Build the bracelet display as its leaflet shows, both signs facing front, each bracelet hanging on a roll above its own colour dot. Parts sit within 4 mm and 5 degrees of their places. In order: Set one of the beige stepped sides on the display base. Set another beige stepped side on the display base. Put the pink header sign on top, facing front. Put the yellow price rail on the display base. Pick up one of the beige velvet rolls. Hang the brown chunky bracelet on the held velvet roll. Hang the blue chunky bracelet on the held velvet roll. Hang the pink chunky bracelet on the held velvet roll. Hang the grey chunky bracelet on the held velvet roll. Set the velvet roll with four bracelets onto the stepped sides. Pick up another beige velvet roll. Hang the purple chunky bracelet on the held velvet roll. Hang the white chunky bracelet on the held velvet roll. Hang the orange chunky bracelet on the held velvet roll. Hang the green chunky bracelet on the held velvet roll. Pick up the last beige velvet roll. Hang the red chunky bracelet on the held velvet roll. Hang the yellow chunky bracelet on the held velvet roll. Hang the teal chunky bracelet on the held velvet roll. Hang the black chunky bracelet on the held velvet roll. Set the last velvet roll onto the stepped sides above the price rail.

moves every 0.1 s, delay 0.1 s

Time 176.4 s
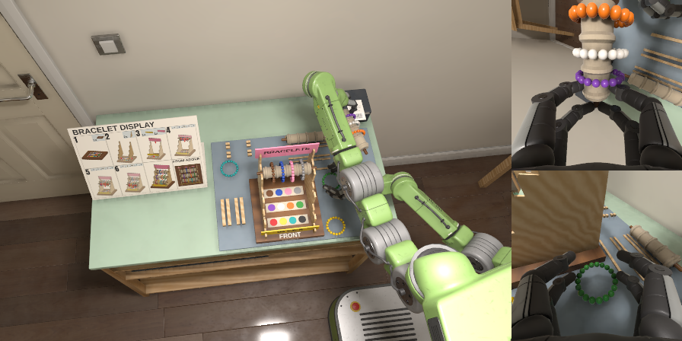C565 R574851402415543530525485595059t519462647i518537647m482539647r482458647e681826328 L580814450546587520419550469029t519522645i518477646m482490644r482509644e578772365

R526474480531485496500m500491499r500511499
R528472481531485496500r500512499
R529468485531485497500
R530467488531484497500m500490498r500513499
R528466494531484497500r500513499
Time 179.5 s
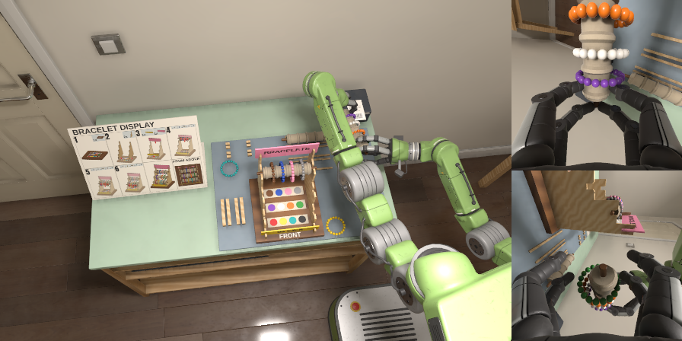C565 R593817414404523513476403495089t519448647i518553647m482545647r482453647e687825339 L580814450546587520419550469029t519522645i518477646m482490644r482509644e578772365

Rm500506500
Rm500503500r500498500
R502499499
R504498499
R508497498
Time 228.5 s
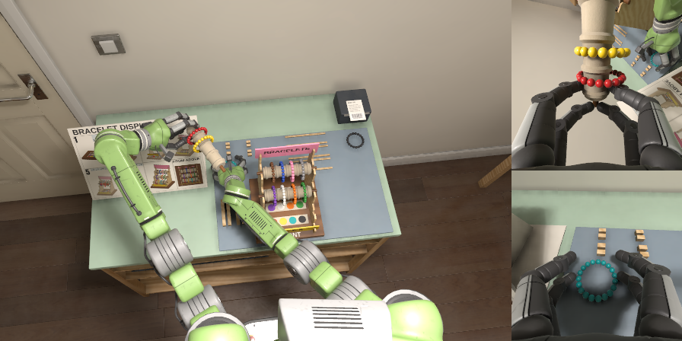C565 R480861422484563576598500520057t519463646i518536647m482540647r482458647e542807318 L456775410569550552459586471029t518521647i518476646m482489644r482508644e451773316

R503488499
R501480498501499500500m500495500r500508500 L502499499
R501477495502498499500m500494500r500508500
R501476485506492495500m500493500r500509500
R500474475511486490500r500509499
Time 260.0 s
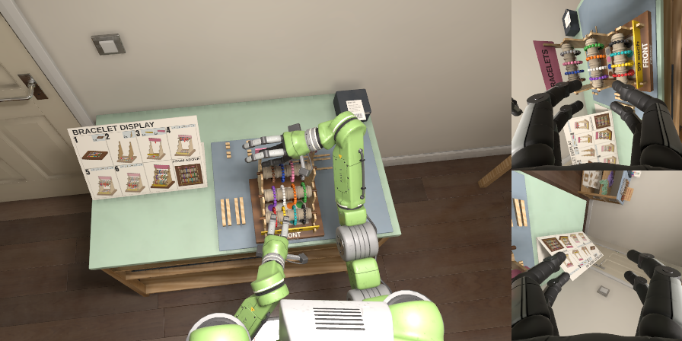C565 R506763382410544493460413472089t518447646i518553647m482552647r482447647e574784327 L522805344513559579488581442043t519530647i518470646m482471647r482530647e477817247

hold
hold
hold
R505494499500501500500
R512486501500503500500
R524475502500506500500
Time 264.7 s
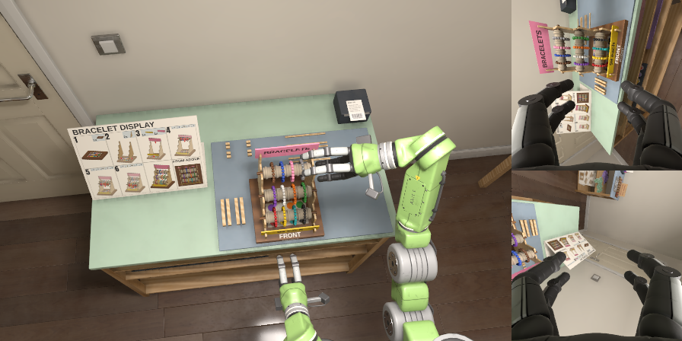C565 R539726355410544502457413476089t518447646i518553647m482552647r482447647e600760308 L527805314490562578515578439081t519549647i518452647m482452647r482548647e510819215

L489504525496481491500t500518500i500481500m500482500r500519500
L489504526496481491500t500517499i500482499m500481499r500519499
L489504527496481491500t500511500i500486499m500485499r500514499
L489504528496481491500t500507500
L490504528496481491500t500505500i500496500m500497500
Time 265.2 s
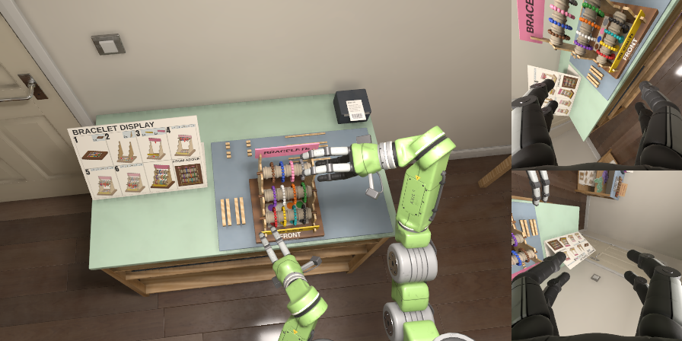C565 R539726355410544502457413476089t518447646i518553647m482552647r482447647e600760308 L521807327476570567545569443126t519571647i518428646m482427646r482573647e516814228

L490504528496481491500t500502499
L491505529496481491500
L491504529496481491500
L491504529496481491500
L491504529496481491500
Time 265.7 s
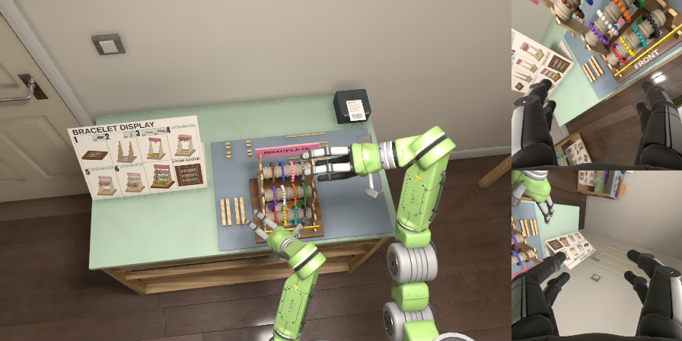C565 R539726355410544502457413476089t518447646i518553647m482552647r482447647e600760308 L516810343468580550573555459126t519574646i518426646m482426646r482574646e520804247

L491503530496480491500
L491502530496480491500
L491501530496481491500
L492501529496481492500
L492501528496481492500
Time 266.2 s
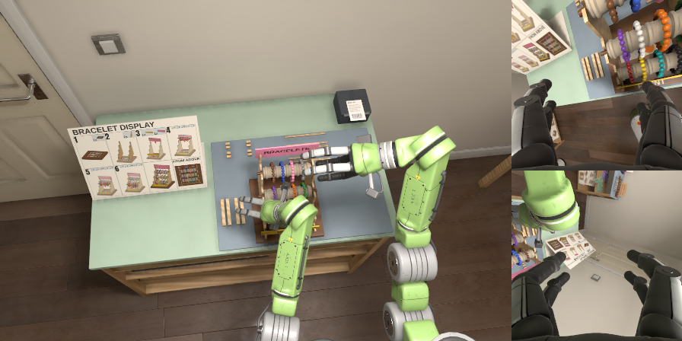C565 R539726355410544503457413476089t518447646i518553647m482552647r482447647e600760308 L510812361466590528592538489126t519574646i518426646m482426646r482574646e520785272

L493500527496482492500e495470540
L493499524496484492500e495475537
L494499520497487493500e495478532
L495500515498490495500
L497500511499492496500
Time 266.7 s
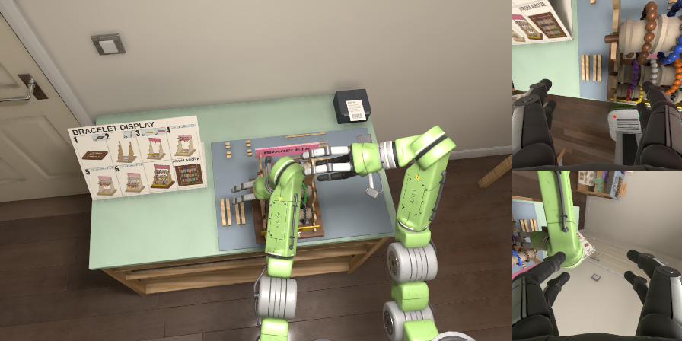C565 R539726356410544502457413476089t518447646i518553647m482552647r482447647e600760308 L507812372472595512596527511126t519574646i518426646m482426646r482574646e518773288

L497499507500494497500e497490512
L498499503500496498500e498496508
L499500500
hold
hold
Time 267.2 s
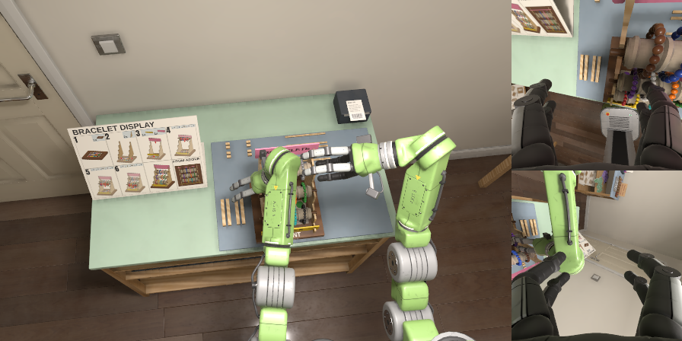C565 R539726355410544502457413476089t518447646i518553647m482552647r482447647e600760308 L507813375474596509595524519126t519574646i518426646m482426646r482574646e517768294

hold
L501505498
L502511499
L502514499
L501513499
L499512499
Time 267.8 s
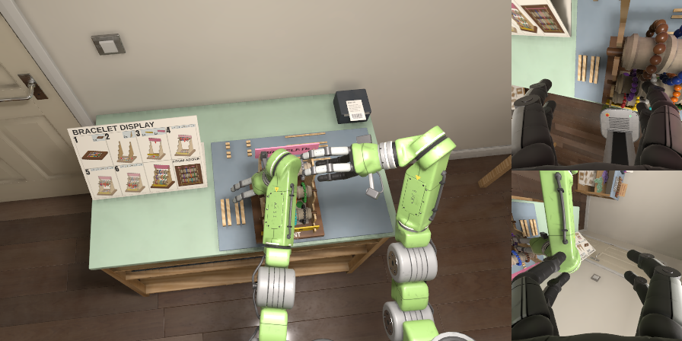C565 R539726355410544502457413476089t518447646i518553647m482552647r482447647e600760308 L507817375474596509595524519126t519574646i518426646m482426646r482574646e518771293

L499509499
L499505499
L498502498
hold
L498499498
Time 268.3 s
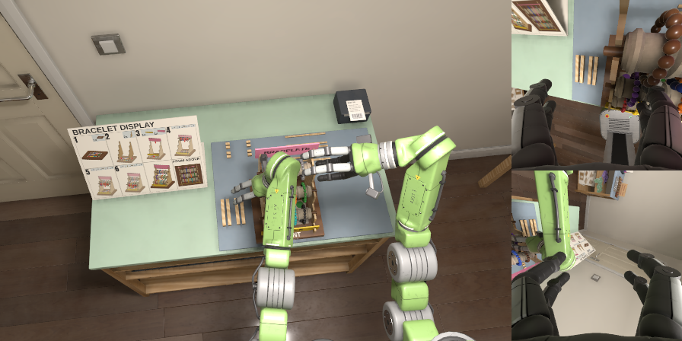C565 R539726355410544502457413476089t518447646i518553647m482552647r482447647e600760308 L507821376474596509595524519126t519574646i518426646m482426646r482574646e518772294

L498499498
hold
L498499498
hold
hold
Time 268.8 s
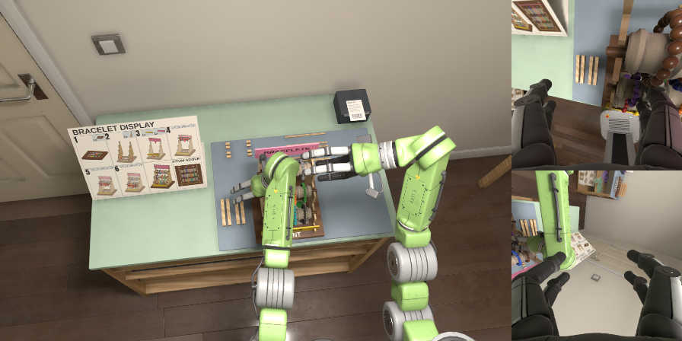C565 R539726355410544502457413476089t518447646i518553647m482552647r482447647e600760308 L506821376474596509595524519126t519574646i518426646m482426646r482574646e517772293

L499499498
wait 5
L499500497
hold
hold
hold
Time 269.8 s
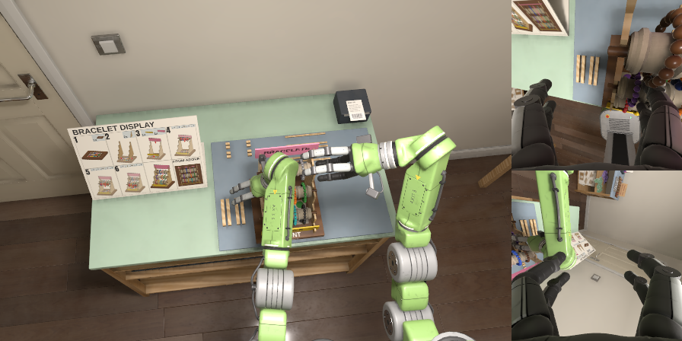C565 R539726355410544502457413476089t518447646i518553647m482552647r482447647e600760308 L506821376474596509595524519126t519574646i518426646m482426646r482574646e517773293

hold
L500498498t499500501
L500497498
L501495497
L501492497
L500486496e500494501
L500480495e500492500
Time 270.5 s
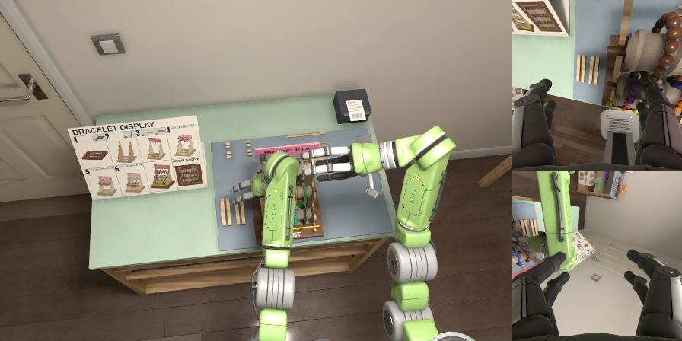C565 R539726355410544502457413476089t518447646i518553647m482552647r482447647e600760308 L507819375474596509595524519126t518574647i518426646m482426646r482574646e517772293

L501477494501501500500e500493498
L503479492503502499500
L507485485508506498500
L512490478512510497500
L517492472515512496500
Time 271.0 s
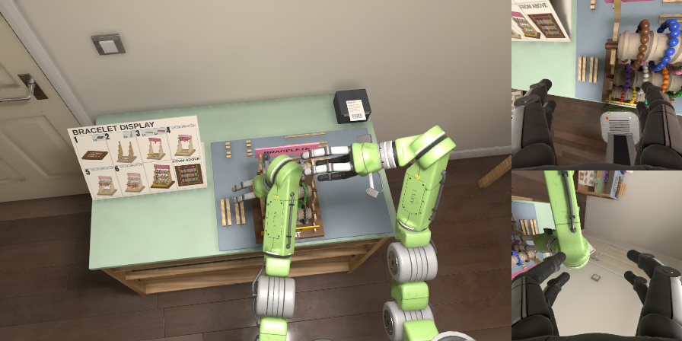C565 R540726356410544502457413476089t518447646i518553647m482552647r482447647e600760308 L509809371477595519597521515126t518574647i518426646m482426646r482574646e517773288

L521492468518513496500
L524492465519514497500
L528491463519514497500
L531489461520514498500
L529490464518512499500
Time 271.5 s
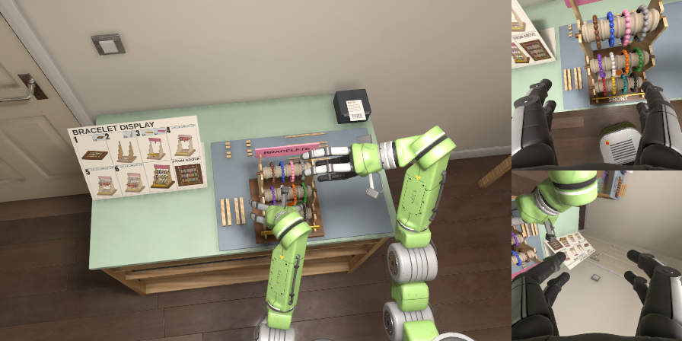C565 R539726355410544502457413476089t518447646i518553647m482552647r482447647e600760308 L522804355492584554599513496126t518574647i518426646m482426646r482574646e518795262

L524493471514510499500
L517496481509507500500
L510499488505504500500
L505499494503502500500
hold
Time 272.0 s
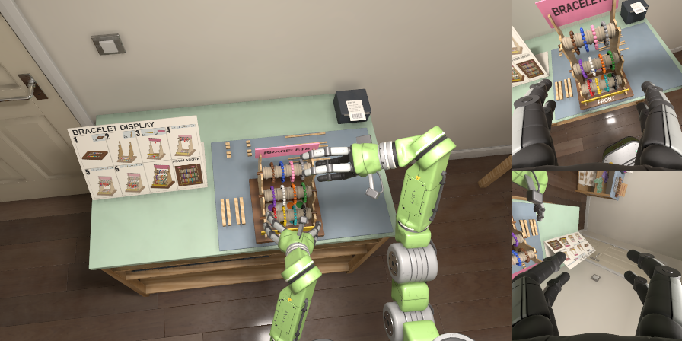C565 R539726355410544502457413476089t518447646i518553647m482552647r482447647e600760308 L533801344500571571598515485126t518574647i518426646m482426646r482574646e518808244

hold
hold
L498505502496498500500
L497513508491495499500
L494525518484491499500
L491535527479487499500
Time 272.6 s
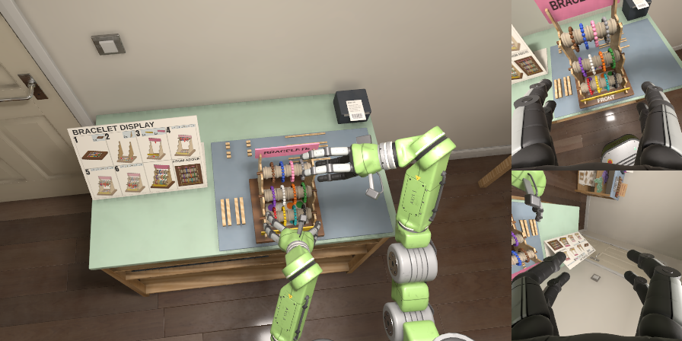C565 R539726355410544502457413476089t518447646i518553647m482552647r482447647e600760308 L532804345499575566598513487126t518574647i518426646m482426646r482574646e519806247

Re500499501 L490540531475485498500e506479555
L490541531474485498500e505476560
L491535528477487499500
L492529521482489499500
L494520512488493499500
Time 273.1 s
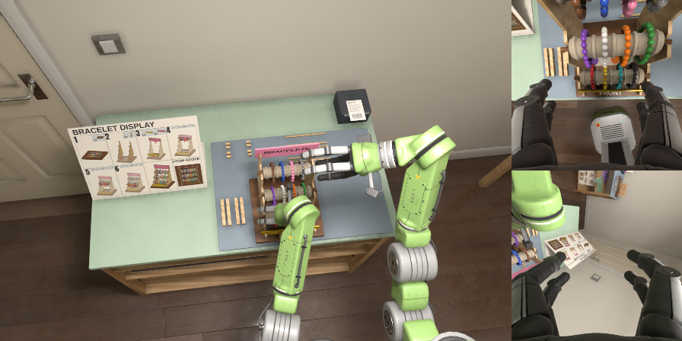C565 R539726356410544502457413476089t518447646i518553647m482552647r482447647e600760308 L527824360489596526599510507126t518574647i518426646m482426646r482574646e522793273

L496511507493496499500
L498505502497498500500
hold
hold
hold
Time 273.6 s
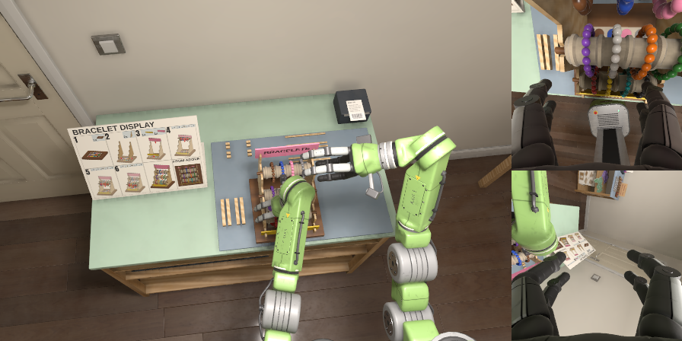C565 R539726355410544502457413476089t518447646i518553647m482552647r482447647e600760307 L525831364487598512599511513126t518574647i518426646m482426646r482574646e522786282

L499505499
L499512499500499499500
L499515499
L499514499
L499512499
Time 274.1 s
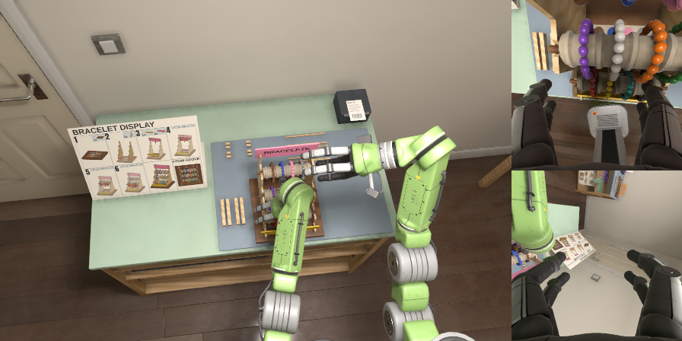C565 R539726355410544502457413476089t518447646i518553647m482552647r482447647e600760307 L525836364488599512598510514126t518574647i518426646m482426646r482574646e521789281

L499509500
L500505500
hold
L501500499
hold
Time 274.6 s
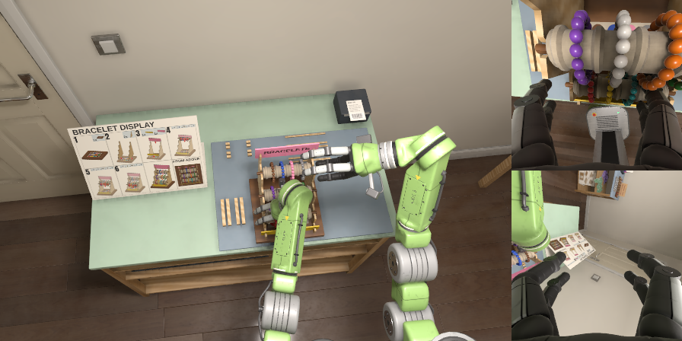C565 R540726355410544502457413476089t518447646i518553647m482552647r482447647e600760307 L525839365488599512598510514126t518574647i518426646m482426646r482574646e521790281

L501499498
hold
hold
L500499499
hold
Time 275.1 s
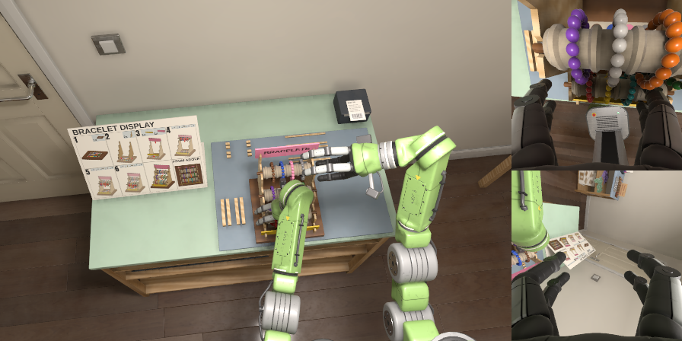C565 R539726355410544502457413476089t518447646i518553647m482552647r482447647e600760307 L526840365488599512598510514126t518574647i518426646m482426646r482574646e522790281

hold
hold
L499498498
L499497498
L498495498
L498492497
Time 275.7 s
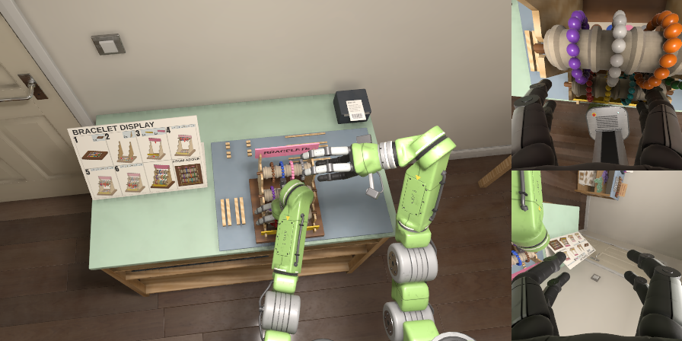C565 R539726355410544502457413476089t518447646i518553647m482552647r482447647e600760307 L526839365488599512598510514126t518574647i518426646m482426646r482574646e522790281

L499486496
L500480495
L501471492503501501500
L504464488507502501500
L508460480515504501500
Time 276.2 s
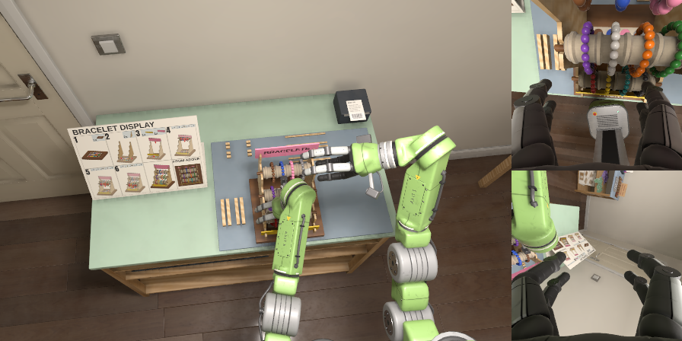C565 R539726356410544502457413476089t518447646i518553647m482552647r482447647e600760307 L527826362488598517599510513126t518574647i518426646m482426646r482574646e522787277

L513460472523506501500
L515461468527507501500
L516462468527507501500
L515468473523505501500
L513475479518504501500
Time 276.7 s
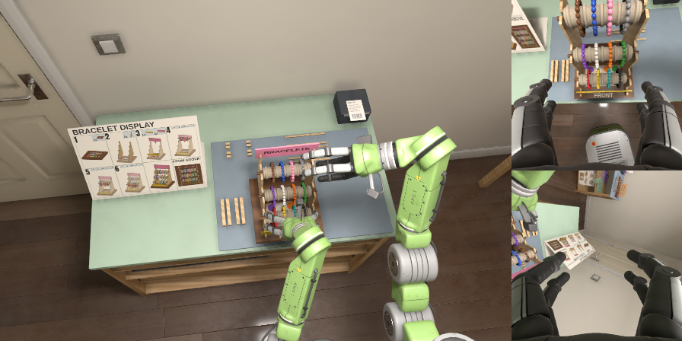C565 R539726355410544502457413476089t518447646i518553647m482552647r482447647e600760307 L534807349490582556600507506126t518574647i518426646m482426646r482574646e522799256

L509483486512503500500
L505489491507502500500
L502494495
hold
Le502508506
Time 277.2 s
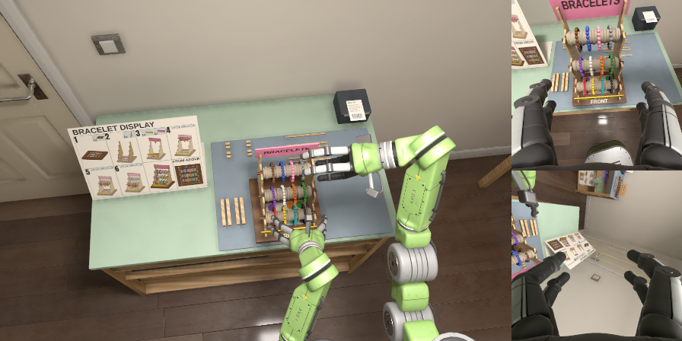C565 R539726355410544502457413476089t518447646i518553647m482552647r482447647e600760308 L537800345492572569600507504126t518574647i518426646m482426646r482574646e522805246

Le502506506
hold
hold
hold
hold
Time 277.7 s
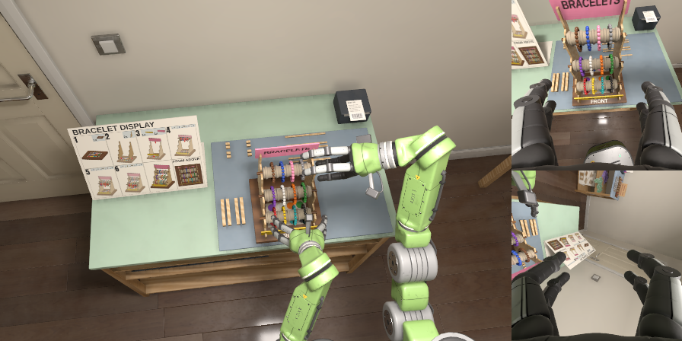C565 R539726355410544502457413476089t518447646i518553647m482552647r482447647e600760308 L537800345492572569600507504126t518574647i518426646m482426646r482574646e522807247

hold
hold
hold
hold
hold
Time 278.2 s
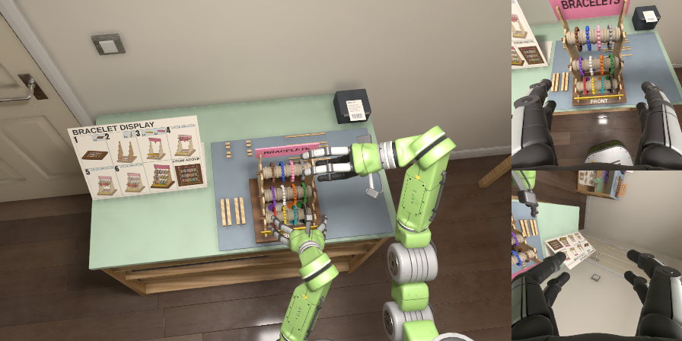C565 R539726355410544502457413476089t518447646i518553647m482552647r482447647e600760308 L537800345492572569600507504126t518574647i518426646m482426646r482574646e522807247

hold
hold
hold
hold
hold
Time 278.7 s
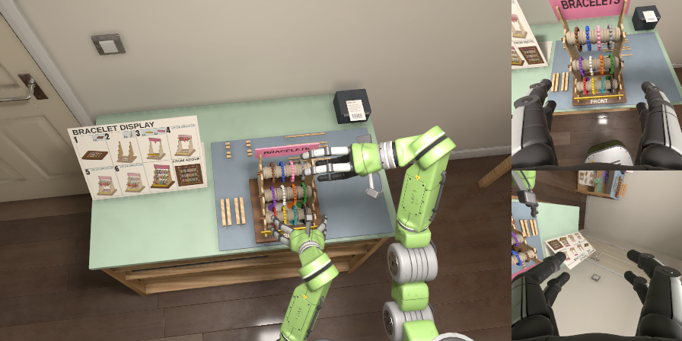C565 R539726355410544502457413476089t518447646i518553647m482552647r482447647e600760308 L537800345492572569600507504126t518574647i518426646m482426646r482574646e522807247

done
